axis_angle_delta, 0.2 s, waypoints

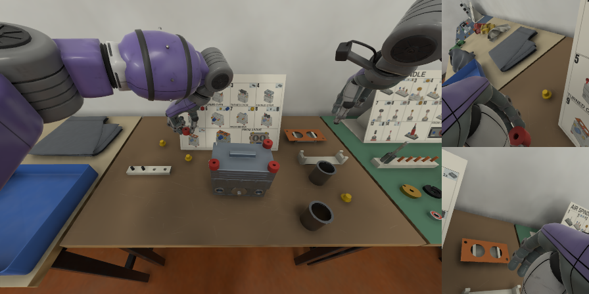R 531 -323 1043, 0 0 -100, 84 -54 0, 38, tips 15 20 124, 24 73 125, 6 73 125, -10 40 66. L 571 117 958, 2 0 -100, -12 -99 -1, 19, tips 16 -28 124, 24 -62 126, 6 -63 125, -10 -43 56. Base. Head 0 45. Camera 182 0 1265, 71 0 -71, 0 -100 0

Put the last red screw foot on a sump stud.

right position: 0.0 0.0 0.0; gripper: 3.8; thumb: 0.0 -0.1 0.0; index: 0.0 0.0 0.0; middle: 0.0 0.0 0.0; ring: 0.0 0.0 -0.1
left position: -2.1 -3.2 1.7; rotation: -0.03 0.05 1.00 9.5; gripper: 0.4; thumb: 0.2 -2.0 -0.6; index: -0.2 1.2 -0.4; middle: 0.0 0.8 -0.3; ring: 0.0 0.0 0.0
base: 0.0 0.0 0.0
head: 0.0 -0.1
